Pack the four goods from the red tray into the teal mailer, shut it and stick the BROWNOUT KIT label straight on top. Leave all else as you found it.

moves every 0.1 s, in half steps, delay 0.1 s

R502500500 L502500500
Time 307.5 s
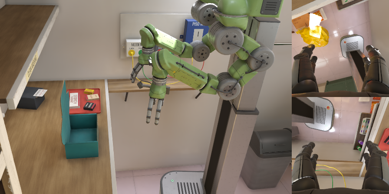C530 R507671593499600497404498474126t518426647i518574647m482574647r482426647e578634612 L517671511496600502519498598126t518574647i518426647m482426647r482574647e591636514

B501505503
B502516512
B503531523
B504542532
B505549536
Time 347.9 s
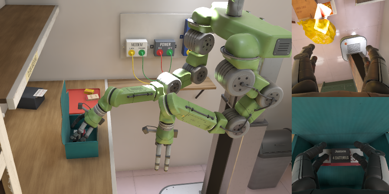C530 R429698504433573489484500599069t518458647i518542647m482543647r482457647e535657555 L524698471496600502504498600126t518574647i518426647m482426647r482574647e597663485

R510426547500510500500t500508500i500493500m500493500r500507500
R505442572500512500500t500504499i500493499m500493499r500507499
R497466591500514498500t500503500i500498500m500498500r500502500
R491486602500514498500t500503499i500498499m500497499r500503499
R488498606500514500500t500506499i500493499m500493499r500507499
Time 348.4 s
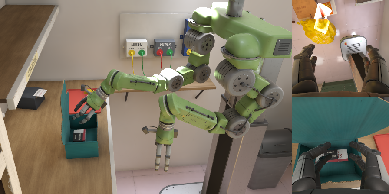C530 R431682518432573494492501600046t518469647i518531646m482531647r482469647e538654560 L525698471496600502504498600126t518574647i518426647m482426647r482574647e597663485

R488498608502514500500t500502500i500498500m500498500r500502500
R491498604502512500500t500504499i500494499m500494499r500506499
R493500604500512500500t500498501i500502501m500502501r500498501
R493504604500512500500
R495508605500510500500
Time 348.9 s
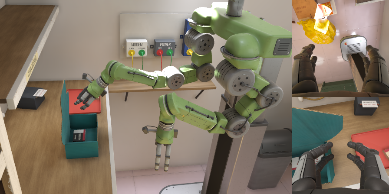C530 R427682546432573502503501600036t518474646i518526646m482526646r482474646e541656570 L524698471496600502504498600126t518574647i518426647m482426647r482574647e597663485

R495510605502508500500t500499500r500499500
R496512605502508500500
R496514605500508500500
R497514603500506500500
R497512603500506500500
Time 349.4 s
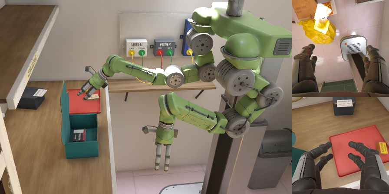C530 R426686574433573507511501599041t518471647i518529647m482529647r482471647e543658577 L525698471496600502504498600126t518574647i518426647m482426647r482574647e597663485

R497514603502508500500
R497514603502508500500
R497514603500506500500
R497514603500506500500
R497514601502506500500
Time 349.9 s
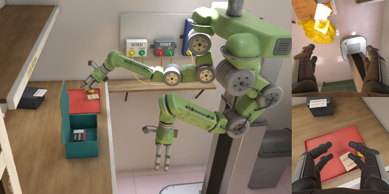C530 R424689601433574511516501599042t518471647i518529647m482529647r482471647e541659584 L524698471496600502504498600126t518574647i518426647m482426647r482574647e597663485

R499510583502506500500
R499506559
R500502531500504500500
R502498509
hold
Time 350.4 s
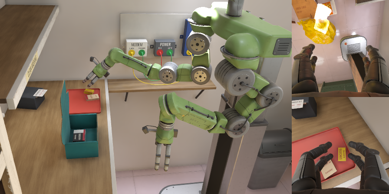C530 R423692620434574513520501598042t518471647i518529647m482529647r482471647e538658589 L524698471496600502504498600126t518574647i518426647m482426647r482574647e597663485

hold
hold
hold
hold
R500516500
R498536500
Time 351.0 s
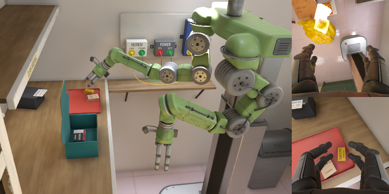C530 R423692620434574514521500598042t518471647i518529647m482529647r482471647e538658589 L524698471496600502504498600126t518574647i518426647m482426647r482574647e597663485

R496550499
R496550499502498500500
R496540499
R498528500t500503500i500497500m500497500r500503500
R500514500t500509500i500491500m500491500r500508500
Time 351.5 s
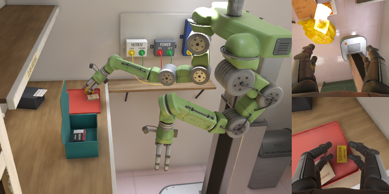C530 R422704620434574514520500598042t518471647i518529647m482529647r482471647e537662589 L524698471496600502504498600126t518574647i518426647m482426647r482574647e597663485

R502506500t500512500i500488500m500487500r500512500
R502500500t500503500i500498500m500497500r500502500
R502502498t500501498i500497498m500494497r500506497
Rt500501498i500495497m500490496r500510496
Rt500503498
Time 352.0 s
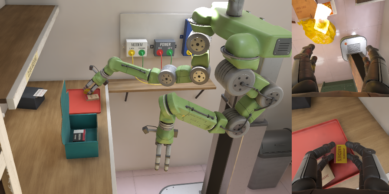C530 R422706620434574514520500598025t518480646i518521646m482524647r482475647e537663589 L525698471496600502504498600126t518574647i518426647m482426647r482574647e597663485

hold
hold
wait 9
R502488500
R503474496
R503458474500498502500
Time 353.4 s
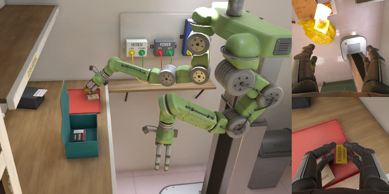C530 R422706620434574514520500598017t518483644i518515644m482524647r482476646e537662589 L524698471496600502504498600126t518574647i518426647m482426647r482574647e597663485

R506452446500496500500
R505456418500494500500
R507464400500492500500
R508470392500492500500
R508470392500492500500
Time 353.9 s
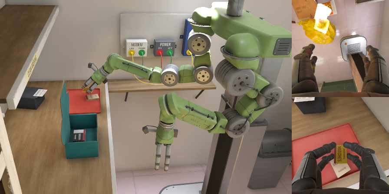C530 R423696604433574511516500599017t518483644i518515644m482524647r482476646e540660585 L525698471496600502504498600126t518574647i518426647m482426647r482574647e597663485

R508470394498492500500
R508472394498490500500
R508472394500490500500
R508472392500492500500
R508470394498492500500
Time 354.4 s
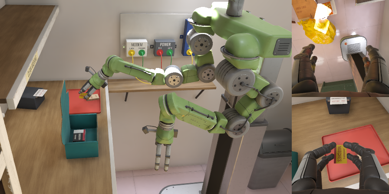C530 R425689576433574506509500600017t518483644i518515644m482524647r482476646e542658578 L524698471496600502504498600126t518574647i518426647m482426647r482574647e597663485

R508472394498490500500
R510474394500490500500
R512476392500490500500
R514484391498488500500
R518492392498488500500
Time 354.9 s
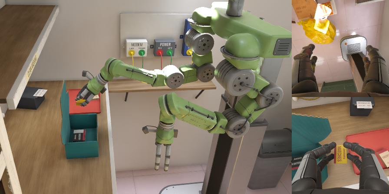C530 R427682547432574501501499600017t518483644i518515644m482524647r482476646e540655570 L524698471496600502504498600126t518574647i518426647m482426647r482574647e597663485

R520496392500488502500
R522500394500486500500
R524502393498486500500
R524500397498486500500
R520502416500488500500
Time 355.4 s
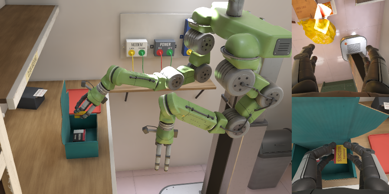C530 R432681518433574493490500599017t518483644i518515644m482524647r482476646e538653561 L525698471496600502504498600126t518574647i518426647m482426647r482574647e597663485

R513500439500492500500
R508500467498496500500
hold
hold
hold
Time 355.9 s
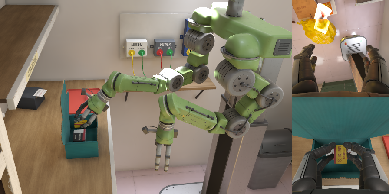C530 R434682504433574489484500599017t518483644i518515644m482524647r482476646e537652556 L525698471496600502504498600126t518574647i518426647m482426647r482574647e597663485

hold
hold
R502500502
hold
hold
hold
R502498502
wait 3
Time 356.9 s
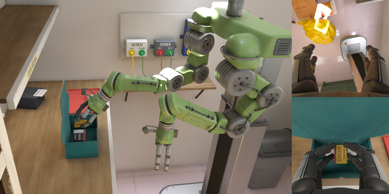C530 R434682505433574489484500599017t518483644i518515644m482524647r482476646e537652556 L525698471496600502504498600126t518574647i518426647m482426647r482574647e597663485

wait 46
R498516502
R494534501
R490550500
R488554500
R489548502
